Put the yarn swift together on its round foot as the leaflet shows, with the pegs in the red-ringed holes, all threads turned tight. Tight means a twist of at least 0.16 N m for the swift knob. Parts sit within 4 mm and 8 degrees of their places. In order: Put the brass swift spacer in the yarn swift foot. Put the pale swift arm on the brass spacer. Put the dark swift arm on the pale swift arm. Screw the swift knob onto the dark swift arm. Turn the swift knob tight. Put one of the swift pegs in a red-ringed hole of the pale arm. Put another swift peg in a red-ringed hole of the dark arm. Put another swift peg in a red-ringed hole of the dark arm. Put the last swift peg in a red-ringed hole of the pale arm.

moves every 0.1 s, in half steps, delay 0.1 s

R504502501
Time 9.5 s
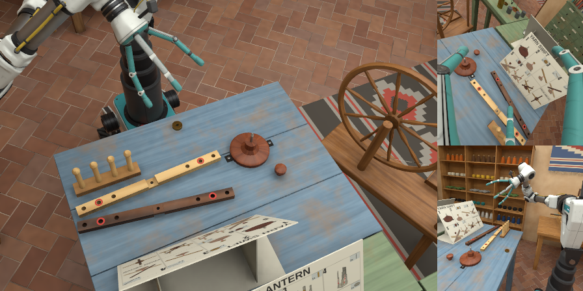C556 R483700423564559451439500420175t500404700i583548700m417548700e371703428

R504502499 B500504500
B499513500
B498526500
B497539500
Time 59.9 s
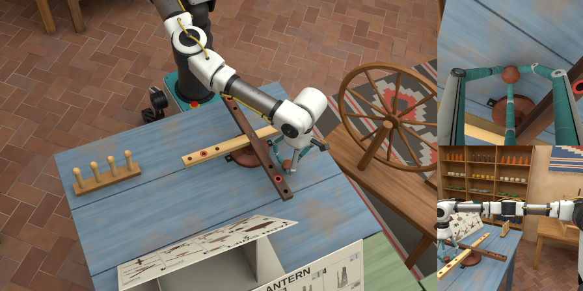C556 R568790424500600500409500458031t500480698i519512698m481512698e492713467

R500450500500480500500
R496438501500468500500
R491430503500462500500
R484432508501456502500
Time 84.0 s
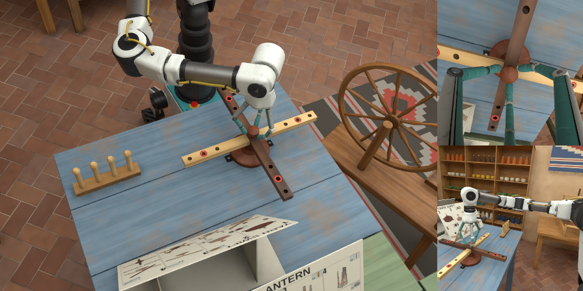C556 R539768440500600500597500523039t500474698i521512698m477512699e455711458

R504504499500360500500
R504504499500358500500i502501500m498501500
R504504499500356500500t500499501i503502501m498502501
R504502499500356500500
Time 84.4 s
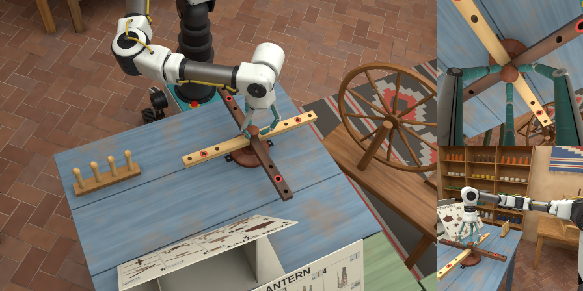C556 R539768440500600500553500585039t500474698i522513698m476512699e455710458

R502502499500356500500
R502502499500356500500t500499500i501501500m500501500
R502504499500356500500
R504504499500356500500t500498501
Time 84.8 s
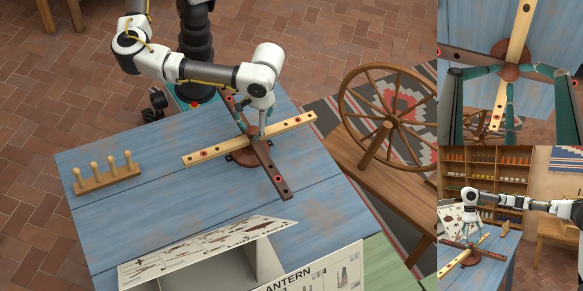C556 R539768440500600500474500597044t500472699i524514699m475514700e455709458

R504504499500358500500i501500501
R504502499500358500500
R502502499500356500500
R501502497500356500500
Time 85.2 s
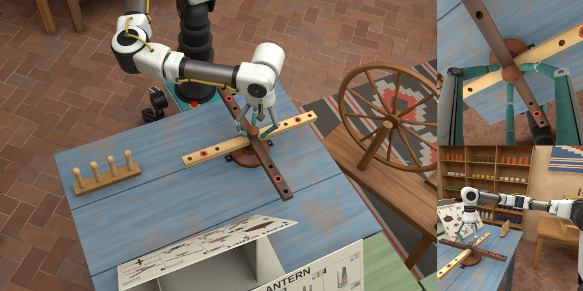C556 R539768440500600500412500547046t500470700i525515700m475515700e455708458

R503504497500356500500
R503504497500356500500
R504504499500356500500
R504502499500356500500
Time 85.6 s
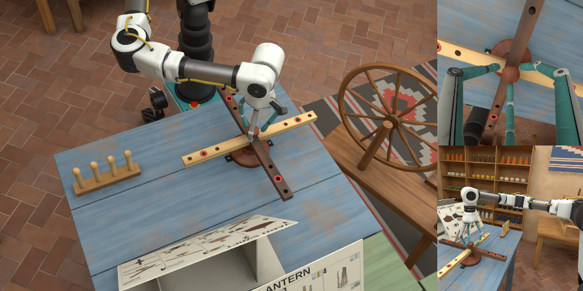C556 R539768440500600500406500467046t500470700i526515700m475515700e455707458

R502502499500356500500
R502502499500356500500
R502504499500356500500
R504502499500358500500
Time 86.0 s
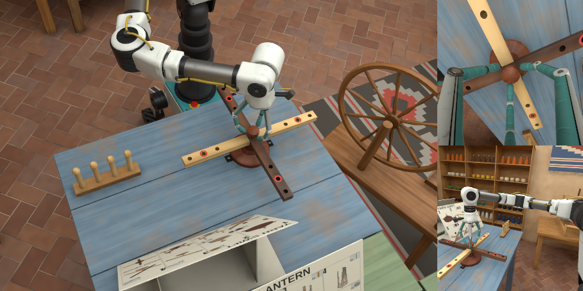C556 R539768440500600500460500408046t500470700i526515700m475515700e454706458

R504502499500382500500
R504502499501426502500
R502504499501466502500
hold
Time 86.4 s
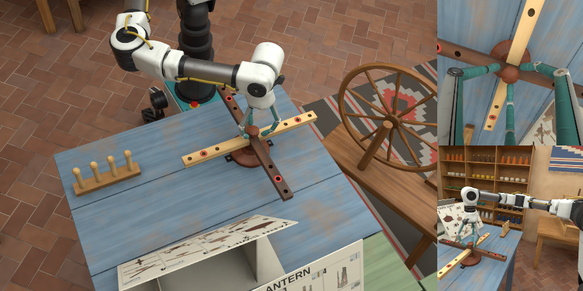C556 R539768440500600500528500404046t500470700i526515700m475515700e454706458

Rt500507500i494497500m505497500
Rt500512500i490494500m510494500
R504504499500500500500t500507498i491495497m509495498
Rt500513495i481489493m520489493
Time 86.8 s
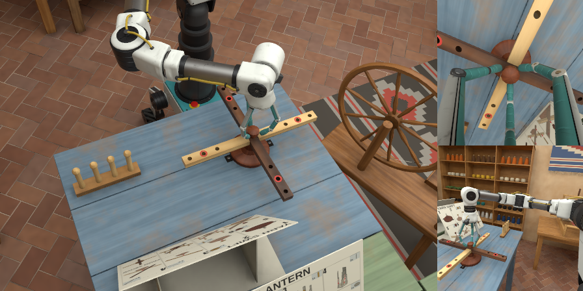C556 R539768440500600500532500405036t500477700i521512700m478513700e454706458

Rt500516494i478488491m523487491
R504502499t500517494i477488491m524487490
Ri477488491m525486490
Rt500517495i476487491m526486490
Rt500518494i475487490m527486489
hold
Rt500519494i474487490m528485489
Ri473486489m529485488
R504500499500508500500t500520493i472486488m530484487
R504500499500546500500m531484487
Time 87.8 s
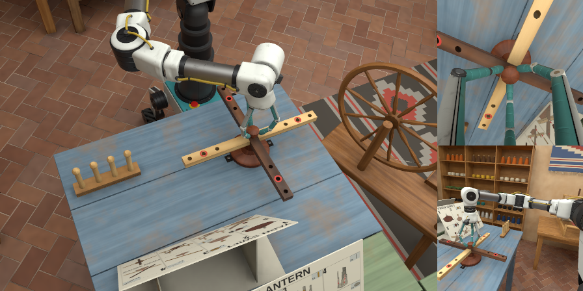C556 R539768440500600500532500405032t500479698i519510699m479511699e454706458

R504500499500590500500t500521493i471486488
R504500499500622500500t500522492i468485486m533482485
R504500499500638500500t500523492i467485486m533481485e487496500
R504500499500642500500i466485486m534480485
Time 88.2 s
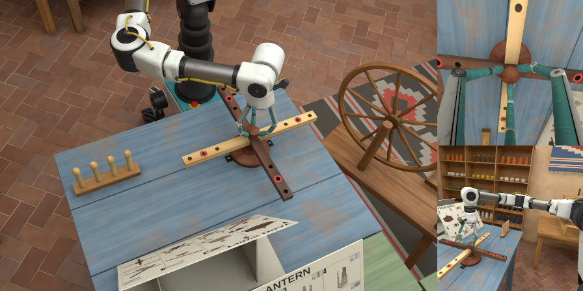C556 R539768440500600500493500400031t500479698i519510699m480512699e454706458

R502500499500644500500
R502502499500644500500
R502502499500644500500
R503500501500644500500
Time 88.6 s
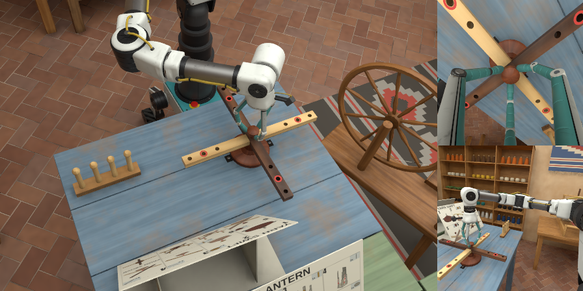C556 R539768440500600500423500436031t500480698i520510699m480512699e455706458

R503500501500644500500
R503500501500644500500i465486485
R503500501500644500500
R503502501500642500500
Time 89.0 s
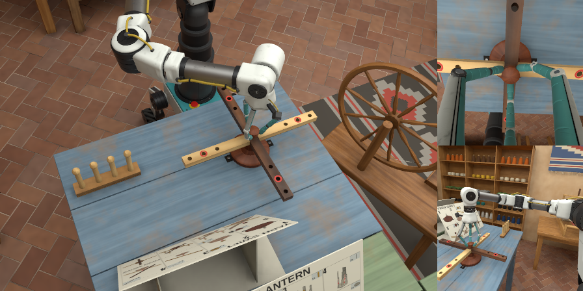C556 R539768440500600500401500513031t500479698i520510699m481512699e455707458

R503502503500642500500i464487485m532479484
R503500503500644500500
R503500503500644500500
R505500503500644500500
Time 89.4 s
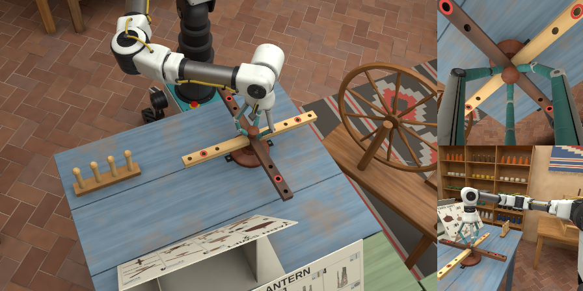C556 R539769440500600500442500581031t500479698i520510699m480511699e455709458

R505500503500644500500
R505500503500644500500i464488485m533480485
R507500502500644500500e487498500
R507500502500642500500
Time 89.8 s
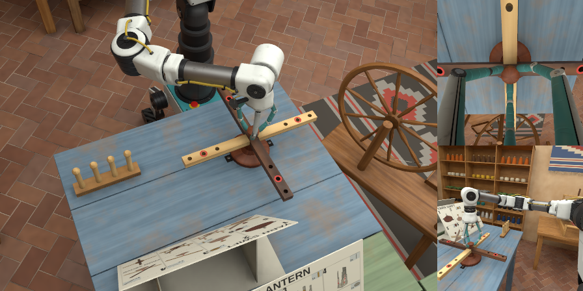C556 R539769440500600500521500598031t500479698i519510699m480511699e455710458

R507500502500642500500
R507500502500644500500
R505500503500638500500i463489485m530477485
R505500503500600500500i461493485m527474485
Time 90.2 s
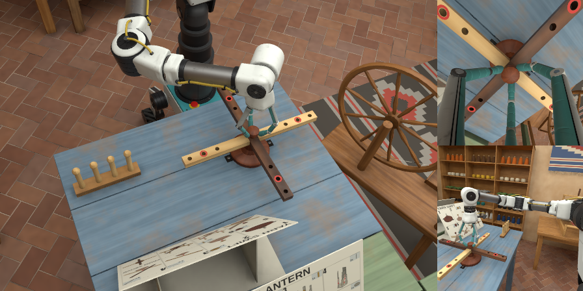C556 R539769440500600500585500552031t500479698i521507699m483514699e455710458

Ri460496485m526471485
Ri459500485m523466484
Ri461504486m523464484
R508500497i461505487m522463484
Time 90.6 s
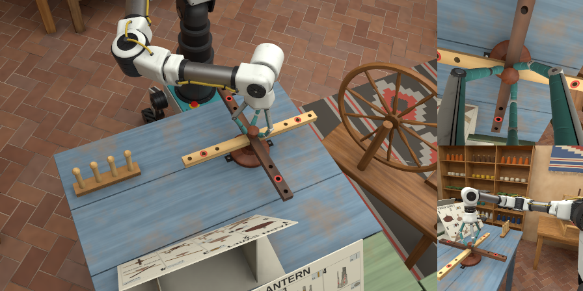C556 R539769440500600500599500512030t500479698i520502698m486518698e455711458

Rt501523492i461506487m521462484
R508500497500514500500t501523492i461507487m521460484
R506500498500536500500
R505500496500544500500t501524492i462507487m520459483
hold
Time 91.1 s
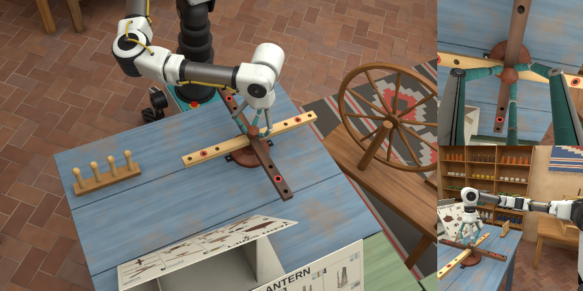C556 R539769441499600500600501506030t500478698i518504698m485517698e455711458

R504500494499518498500
hold
hold
hold
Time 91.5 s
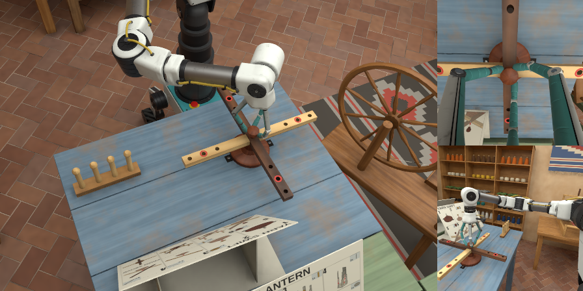C556 R539769441500600500600500493029t500479698i518502698m487519698e455712458

Rt501518494i473502491m518469488
Rt500506498i491501498m506491497
Rt500499500i500501500m499500500
Rt500499500i500502500m498500500
Rt500499500i500503500m497500500
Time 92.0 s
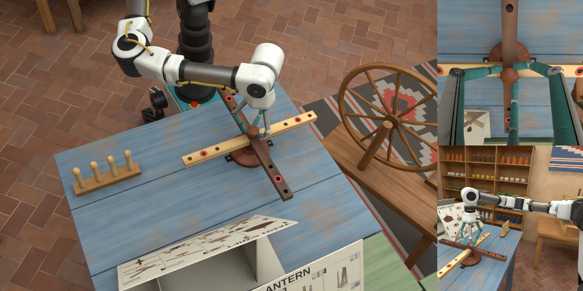C556 R539768441500600500600500492033t500476698i521501698m487520698e455712458

Rt500499500i500503500m497501500
Rt500496500i503506500m495501500
Rt500495501i504510501m493498501
Ri504510501m493496501
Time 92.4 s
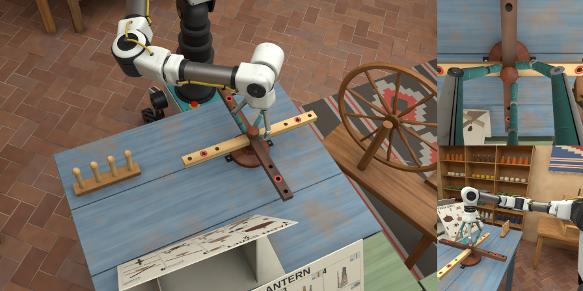C556 R539768440500600500600500491040t500473698i523507698m482521698e455712458

Rt500499501i502506501m495496501
Rm497497500
R502496499
R502486499i499500500m499499500
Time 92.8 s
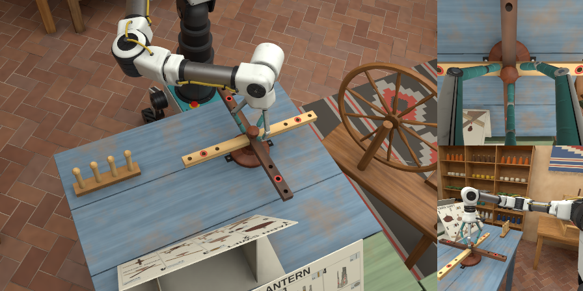C556 R539768440500600500600500491047t500470700i526514699m475515699e455712458

R504468499
R504452499
R504442499
R502440499
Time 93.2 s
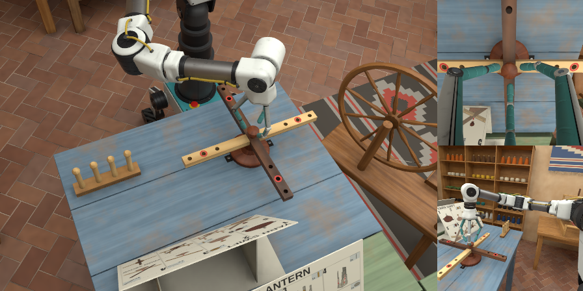C556 R539762440501600500600499491046t500470700i525514699m475515699e455709458

R502450499
R504466499e491468499
R504482499
hold
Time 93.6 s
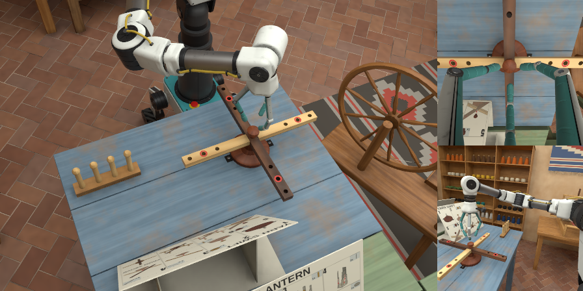C556 R539754440501600500600499491046t500470700i525514699m475515699e456705458

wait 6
R502504499
hold
hold
B496499497
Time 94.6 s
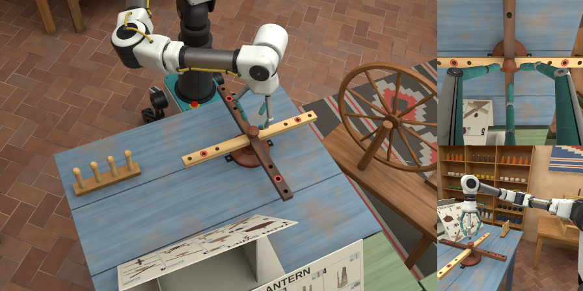C556 R539754440500600500600500491046t500470700i525514699m475515699e456703458

B484496490
B468492481
B456489475
B452488472
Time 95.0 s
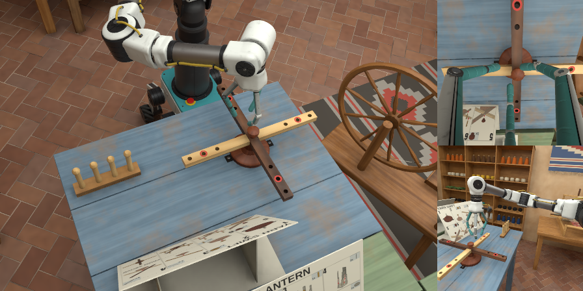C556 R528754446500600500599500487046t500470700i525514699m475515699e448703464

B456490474
R507506496 B468493481
B485497491
hold
